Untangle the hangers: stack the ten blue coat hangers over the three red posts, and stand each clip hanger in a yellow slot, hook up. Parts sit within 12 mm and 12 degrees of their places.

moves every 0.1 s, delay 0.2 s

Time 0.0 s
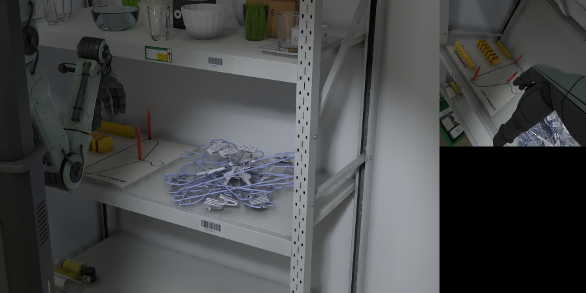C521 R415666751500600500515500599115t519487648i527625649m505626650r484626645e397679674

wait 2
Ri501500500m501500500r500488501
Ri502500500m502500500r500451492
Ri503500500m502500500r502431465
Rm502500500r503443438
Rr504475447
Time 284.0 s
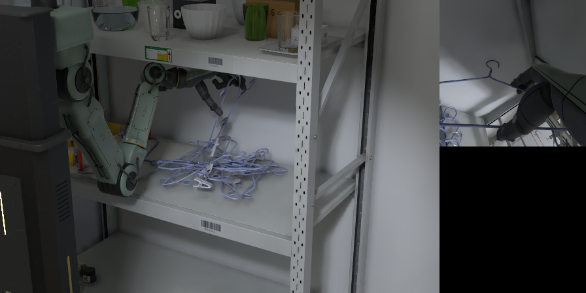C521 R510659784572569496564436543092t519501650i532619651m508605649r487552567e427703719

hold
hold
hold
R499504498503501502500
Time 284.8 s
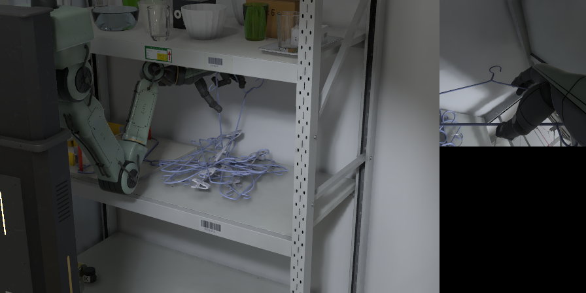C521 R509661782567574498570438536087t521504649i530618651m508602649r487552567e427703719

R497517490508506510500
R503516488508508510500
R509515487509510511500t499520499i500481501
R512514486509510511500
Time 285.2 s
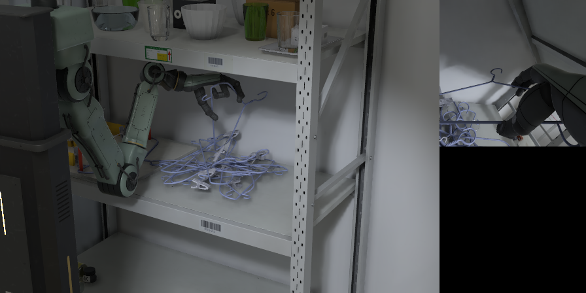C521 R508669778555583502581445521083t521506649i530617650m508600650r487552567e428704717

R513514486509511511500
R512514491510510511500
R509514497512509510500
R507512502513508509500
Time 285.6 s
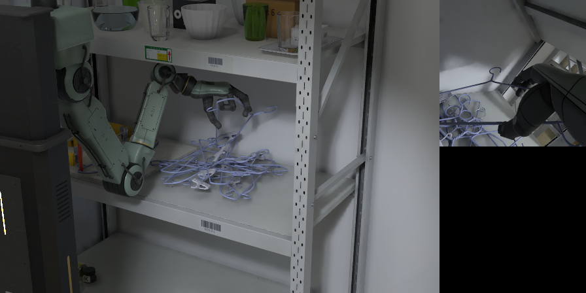C521 R513676773541591508591459500082t518507648i531616650m508600650r487552567e433702717

R506509505514506507500
R504503504512503502500
R501498502509500499500
R500497501505500499500
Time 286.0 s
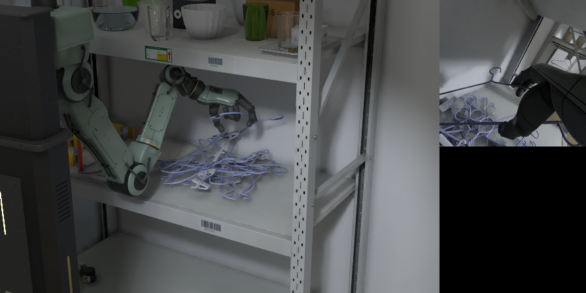C521 R515680775534591523594469484082t518507648i531616650m508600650r487552567e435702715

R500499500502500499500t503520501i498482502
R500500500
hold
R500500500
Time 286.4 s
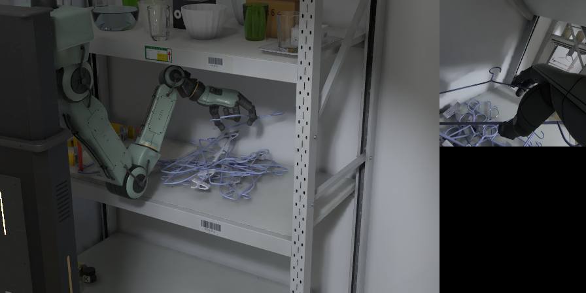C521 R515679776535590527594469483083t519506649i531617650m508600650r487552567e434703714

R500503500502498501500
R501508500504496503500
R503518500509491505500
R504527499515487508500
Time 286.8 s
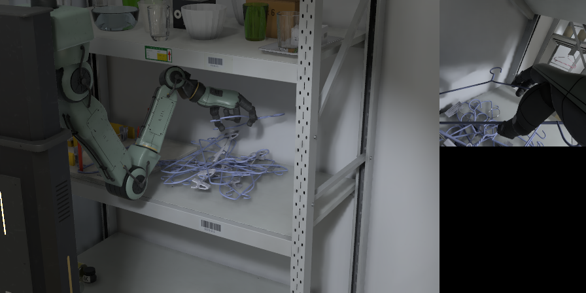C521 R515681776532590531595472485083t520506649i531617650m507600650r487552567e434704712

R500536495518486510500
R495541492518486511500
R493538492515489509500
R493533494512493506500
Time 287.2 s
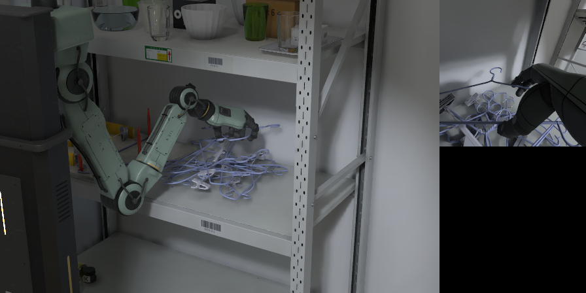C521 R514696775511582556599487500083t520506649i531617650m507600650r487552567e431711695

R496527496507496504500t501520500i499480502
R499522498
R500515500
R499509500
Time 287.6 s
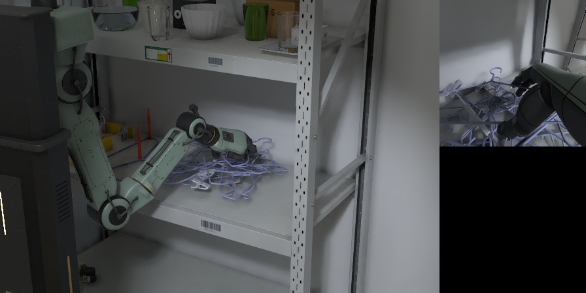C521 R512708774501576565600493506083t519506649i531617650m507600650r487552567e424714686

hold
hold
R500501501
hold
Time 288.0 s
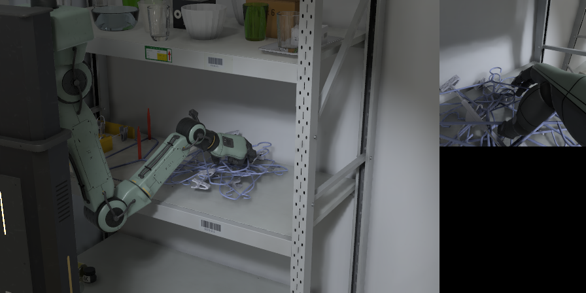C521 R512710774501576565600493506083t519506649i531617650m508600649r487552567e423715686

Rt501518500i499482502m501496500
Rt500508500i499492501m500498500
Rt500499500i499500500m499500500
Ri500501500m500501500
Ri500501500m500501500
Rt500501500i500501500m500501500
Rt500500501i500501500m500502500
Rt500495500i500505500m500507500r500499502
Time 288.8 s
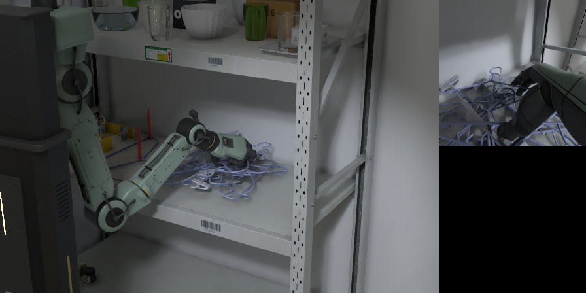C521 R512710774501576565600493506088t519503648i531619650m507602649r487552567e423715686

Rt501490500i500505500m501515500r500498506
Rt501488499i500504499m501519500r500499506
Rt501489499i500501500m501516500r500499507
Rt500494499m500509500r500499506
Rr500498505
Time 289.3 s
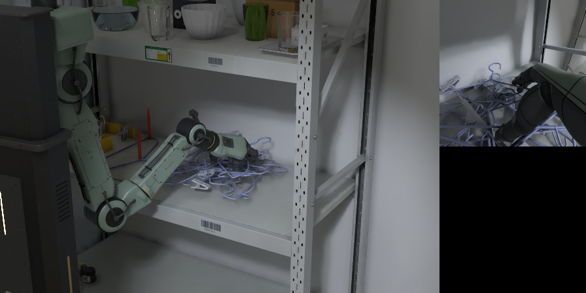C521 R512710774501576565600493506112t520491648i531624650m508620650r487551573e423715686

hold
hold
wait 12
R500499498
R500496496
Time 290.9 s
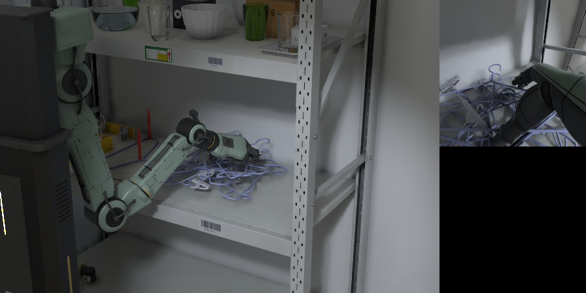C521 R512710774501576565600493506115t519487647i531625649m508626650r487548579e423715686

R500488490
R500480483
R501474481
R500471484
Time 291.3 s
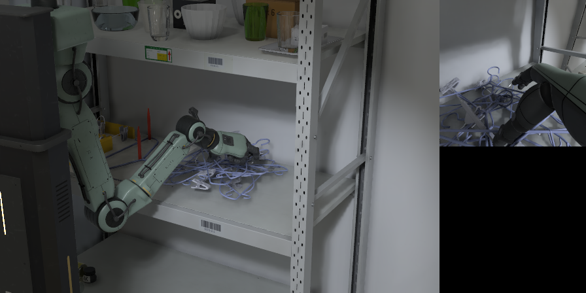C521 R512705770501576565600493506115t519487647i531625649m508626650r487548579e424715685

R500476490
R500487496
R500495499
hold
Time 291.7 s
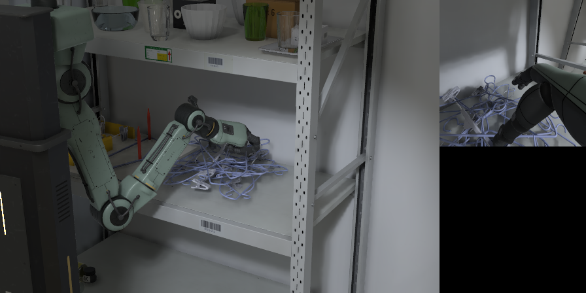C521 R512696765501576565600493506115t519487647i531625649m508626650r487548579e428714686

R501499500
hold
Rt500501500i500497501m500499500
R500500501500498499500t500504501i500494501m500496500
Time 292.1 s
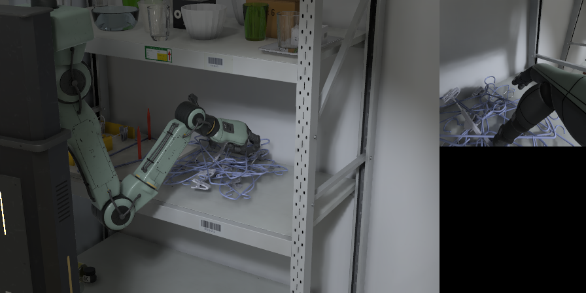C521 R512695765501576565600493506115t519487647i531625649m508626650r487548579e428713687

R502499503499496498500t500507501i500491501m500492500
R506499508496489495500t500509501i500490500m500490500
R510499514493481492500t500510500i500490499m500490500
R513498517492477490500t500510500i500490499m500490500
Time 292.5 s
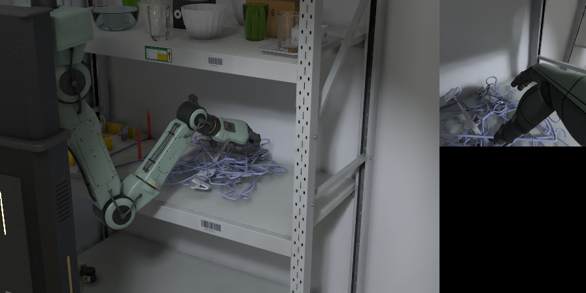C521 R513695766498578563598490515102t520495649i531615650m508618650r487548579e430713688

R513498518493475489500t500510500i500491500m500490500
R512497518493475488500t500511500i500494500m500489500
R512497517493476488500t500511500i500494500m500489500
R511498517493477489500t500504500i500495500m500495500
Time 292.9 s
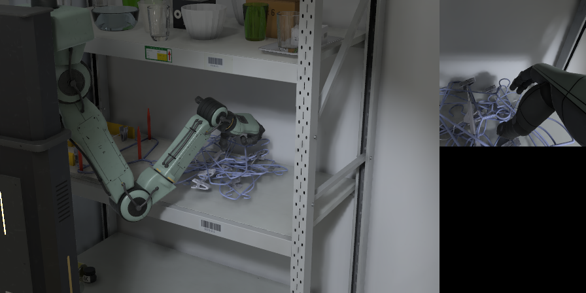C521 R518695774491586550583478552076t520508649i531603650m508604650r487548579e443708693

R511498518492476489500t500503500i500495500m500496500
R512497518492475489500t500501500i500499500m500499500
R512497519492475488500t500508499i500496500m500495499r500500499
R512498519492475488500t500501500i500499500m500499500r500500501
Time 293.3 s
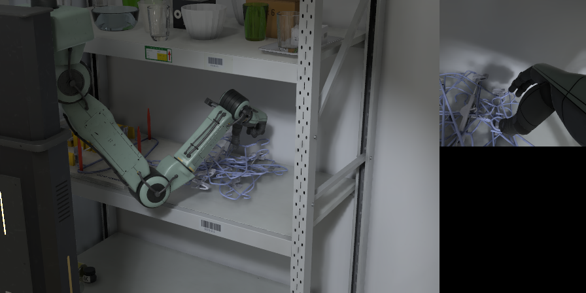C521 R524694781490593536553475581064t520514649i531597650m508598650r487548579e456699700

R511498518492476489500t499500500r500500501
R510498518493476489500t500498500
R510498517493476489500
R510498517493476489500
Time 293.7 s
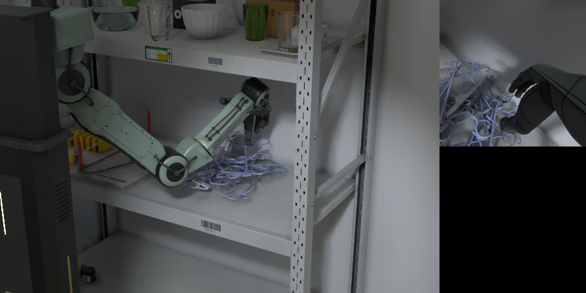C521 R529694789496598521514480597061t519516649i531596650m508596650r487548580e468686709

R510498518492476488500
R509498517492476488500
R509498517493477489500
R507498513495482491500
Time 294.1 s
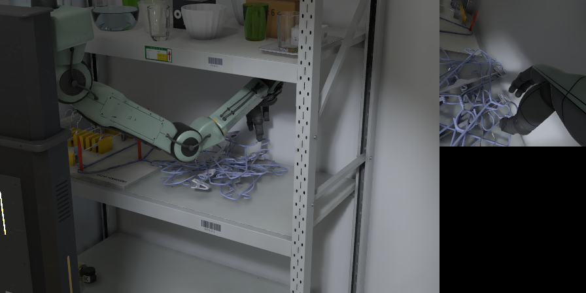C521 R534693796507599509474493596061t520516648i531596650m508596650r487548580e477671719

R504498507497490494500
R502499503499496497500
hold
R500500500500500500500
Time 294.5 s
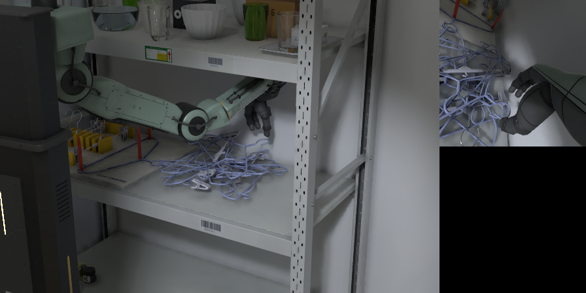C521 R536693800515599505456502590061t520516648i531596650m508596650r487548580e479661724

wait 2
R500505500
R501511500
R503518501
R504524501
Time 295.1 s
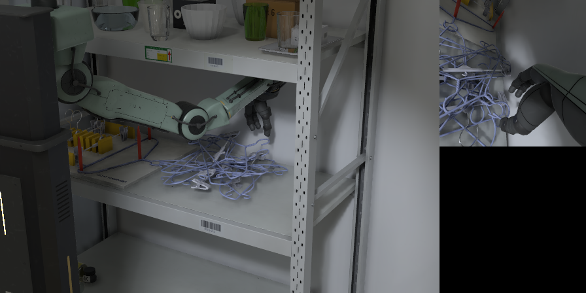C521 R537694800515599505456502590061t520516648i531596650m508596650r487548580e479662724

R503521501
R502513501
R501505500
hold
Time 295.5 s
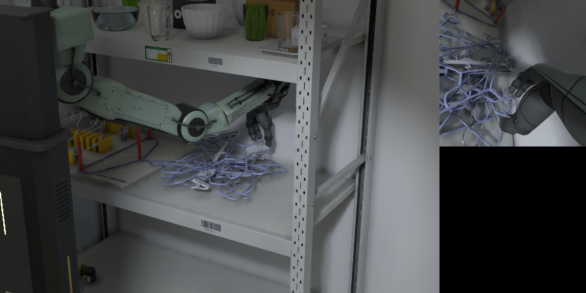C521 R538703800515599505456502590061t520516648i531596650m508596650r487548580e479663724

hold
R500500500499500500500
hold
Rt500501500i500499500m500499500
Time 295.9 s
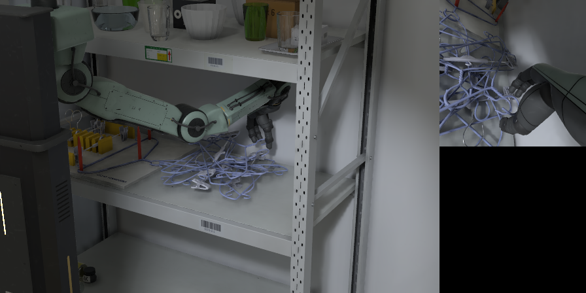C521 R538704800515599505456502590061t520516648i531596650m508596650r487548580e479663724

Rt500505500i500496500m500496500
Ri500495500m500495500
Rt500505500i500495500m500495500
Rt500504500i500495500m500495500
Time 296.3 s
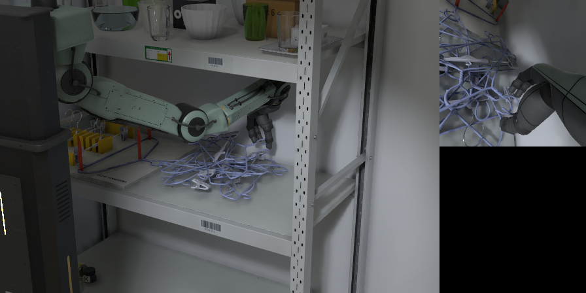C521 R538704800515599504456503590056t520518648i531594650m508594650r487548580e479663724

Ri500495500m500495500
Rt500503500i500495500m500495500
Rt500503500i500495500m500495500
Rt500504500i500495500m500495500
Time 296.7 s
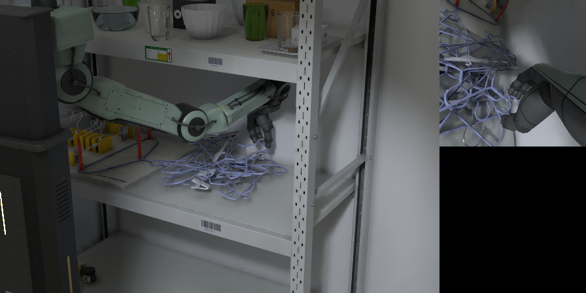C521 R538704800515599504456503590045t520523648i531587650m508587650r487548580e479663724

Ri500495500m500495500
Rt499500500i499500500m500495500
Rt500499500i500501500m500495500
Rm500495500
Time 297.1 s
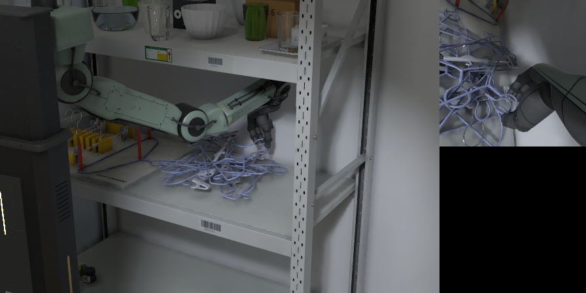C521 R538704800515599504456503590037t520525649i531582650m508581650r487548580e479663724

Rm500495500
Rm500495500
Rm500495500
Rm500495500
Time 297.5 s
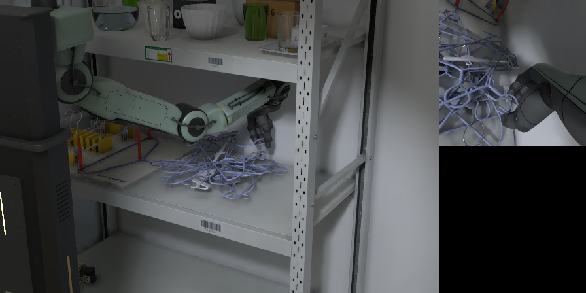C521 R538704800515599504456503590035t520524649i531583650m508574650r487548580e479663724

Rm500495500
Rm500494500
Rm500494500
Rm500494500
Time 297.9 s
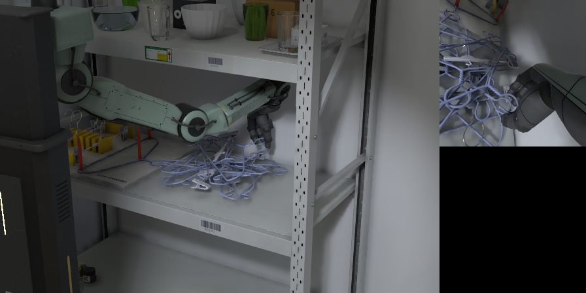C521 R538704800515599504456503590032t520524649i531583650m508568650r487548580e479663724

Rt500509499i499495499m500497498r500500499
Rt501519497i499491498m500494496r500500496
Rt501522495i499489497m499493495
Rt500509498i500495499m500497498r500500496
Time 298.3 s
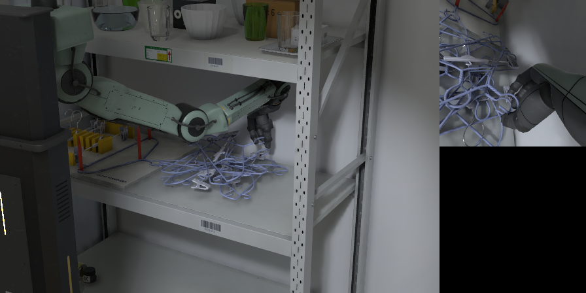C521 R538704800515599504456503590023t520529648i530580649m508562649r487548579e479663724

Rt500502500i500496500m500499501r500500497
Rt501504500i499494500m500499501r500500497
Rt501508498i499493498m500497499r500500497
Rt501510497i499493498r500501497
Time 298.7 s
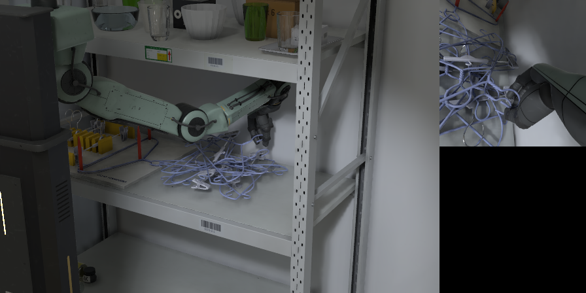C521 R538704800515599505456503590011t520537647i531577649m508558647r487548574e479663724

Rt501514497i499491498m500495499r500501497
Rr500501497
R499496501i499491498
R499490501t501512497r500501498
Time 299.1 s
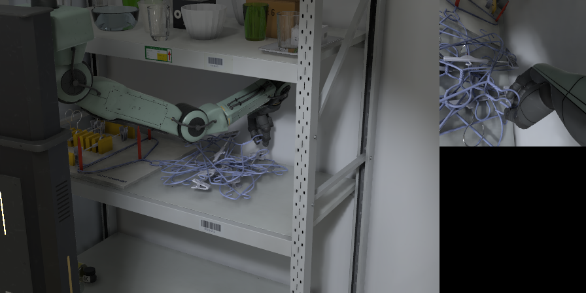C521 R538704800515599505456503590008t520538647i530576649m508556648r487549570e479663724

R500482501t502512497r500502499
R500477500500499501500
R500478500t502512497i499491498m499496498r500501499
R500482500t502510498m499497499
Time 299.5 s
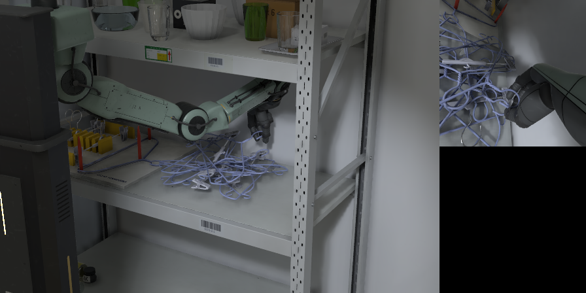C521 R538698801515599505456502590005t519540647i531575649m508554647r487551568e480660725

R500489500t502504499i499493499m500500501
hold
Rt502505499
hold
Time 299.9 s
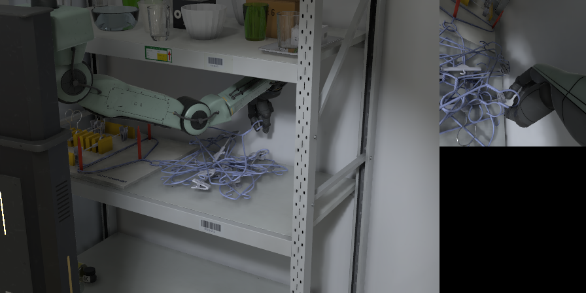C521 R538692801514599505456502590006t520539647i531575650m507553647r487552567e481658725

hold
R499501498500501501500
R499503495500501502500
R501508489499502504500
R503514484499504506500
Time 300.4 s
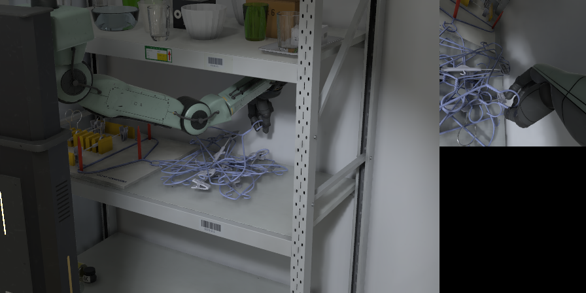C521 R538692800513599505456502590006t520538648i531575650m508553648r487552567e481659724

R508517482499507508500
R513516483498509510500
R512512488498508508500t503509498i499493498m500499499
R508508492499505504500t503511497i499491497m500498498
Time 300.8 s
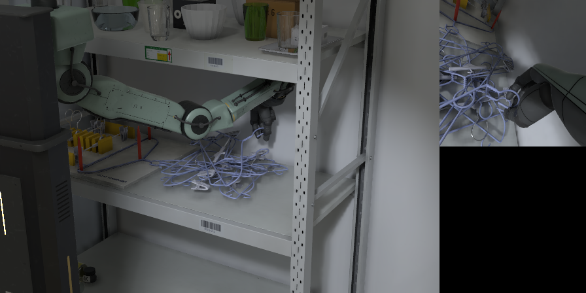C521 R540699793503600502464499593006t519539647i531574650m508553648r487552567e484658720

R503503497500503502500t503513496i498490497m499497498
R501500499t504515496i498489497m499497498
Rt504516495i498488496m499496497
R500500500t504517495i498487496m500495497
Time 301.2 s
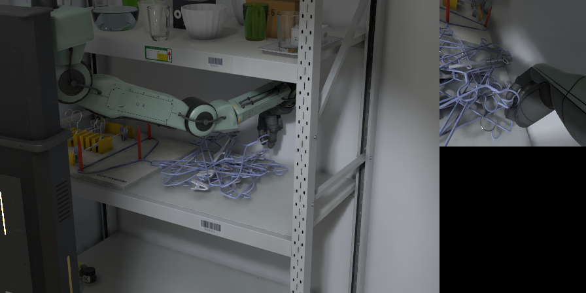C521 R543701790496600501470498595003t520541647i530574649m507552647r487552567e486657719

hold
Rt504517495i498487496
Rt504516495i498488496m499496498
Rt502507498i499494499m499498499
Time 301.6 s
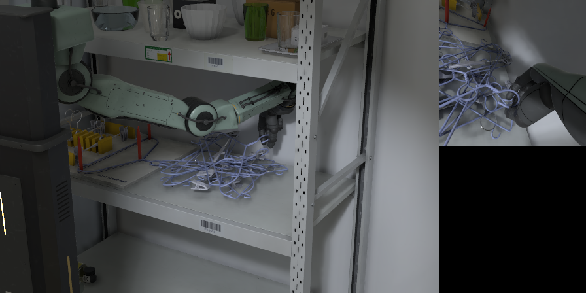C521 R543701790497600501470498595002t520541647i530573649m508551646r487552567e486657719

Rt500499500i500500501m500500499
Ri500501500m500501500
hold
Rt500501500i500500499m500502500
Rt500499500i500501500m501503500
Rt500494500i500505500m501508501r500499502
Rt500488501i500510500m501516503r500498506
Rt500485501i500513500m501518503r500497508
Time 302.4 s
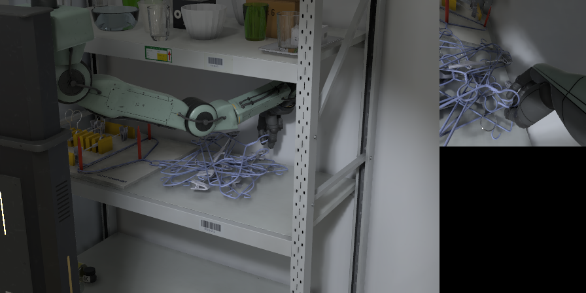C521 R543702790497600501470498595008t519538647i531577650m509554646r487552567e485657719

Rt500487501i500512500m500522502r500498508
Rt500488500i500510500m499523501r500499506
Rt500489501i500510501m499521501r500500504
Ri500507500
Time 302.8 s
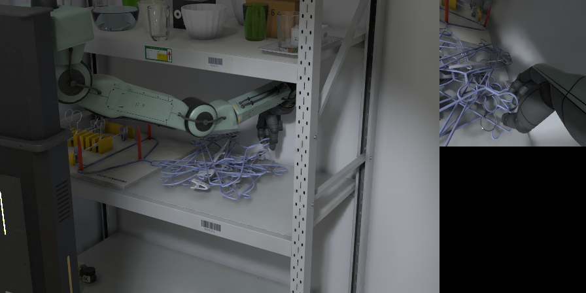C521 R543702790497600501470498595045t519522648i531592650m509579649r487548577e485657719

Rt500497500i500503500m500506500
Rt500501500i500499500
Rt500502500i500498500
Rt500502500i500497500
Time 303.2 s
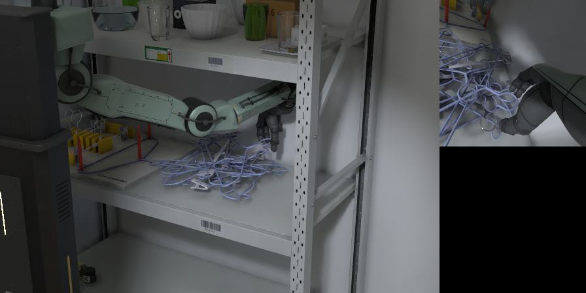C521 R543702790497600501470498595065t519514649i531599650m509596650r487548579e485657719

Rt500502500
hold
Ri500499500
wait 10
R497498500
R494494499
R487487498
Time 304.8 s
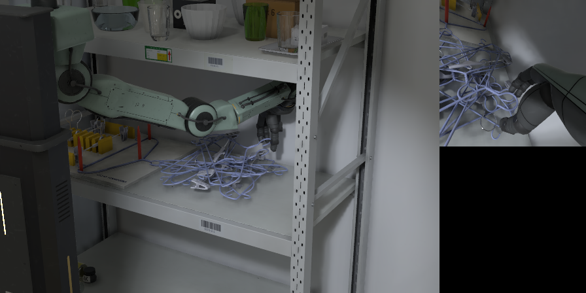C521 R542701790497600501470498595061t519516649i531596650m509596650r487548579e485657719

R479480496
R476479493500500500500
R477480489502500499500
R481484481504500498500
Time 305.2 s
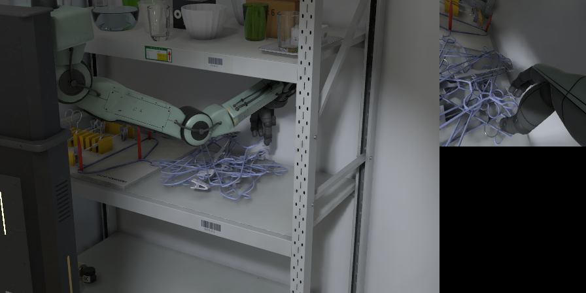C521 R535693788498600501470498596061t519516649i531596650m509596650r487548579e481666718

R485489473507500498500
R486491467509500498500
R486491463509501497500
R486491463509501497500
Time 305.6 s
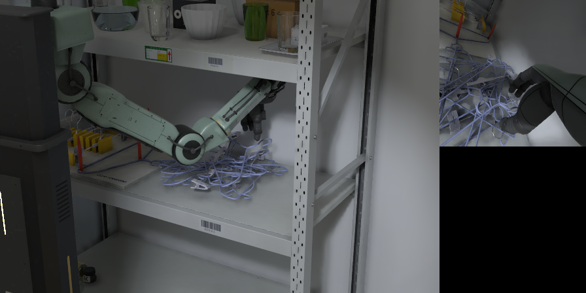C521 R527687778503599512471489595061t519516649i531596650m509596650r487548579e475679709

R486492464509500497500
R487492466509501497500
R487492467509501497500
R489494472507500498500
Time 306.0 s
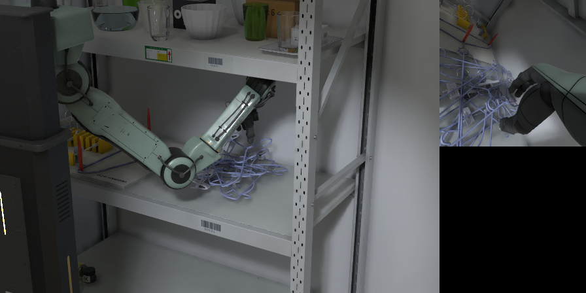C521 R521683762510596526471477593061t519516649i531596650m509596650r487548579e469690697

R493496481504500499500
R497498491502500500500
hold
hold
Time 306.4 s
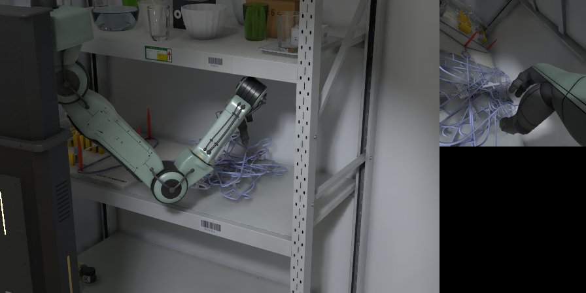C521 R518681754513593534471471591061t519516649i531596650m509596650r487548579e466695690

hold
Rt500496501i498505501m499493497
Rt500487501i495515501m498475485
Rt500479500i493521500m498462463
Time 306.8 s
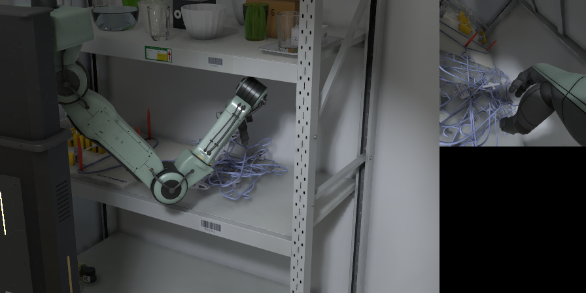C521 R518681754512593534471471591062t519515649i530598650m508594649r487548579e466695690

Rt500479498i493518498m500470454
Rt501485497i494513497m501484465
Rm501495483
Rt500496499m501497492
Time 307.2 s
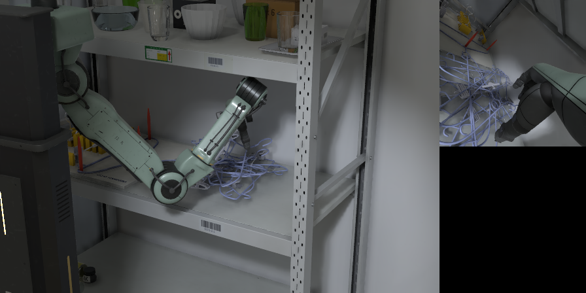C521 R518681754512593534471471591078t519491648i522622649m507554600r487548579e466695690

Rm500500494
hold
hold
R499501503500503500500t500507502i499493502m500500499
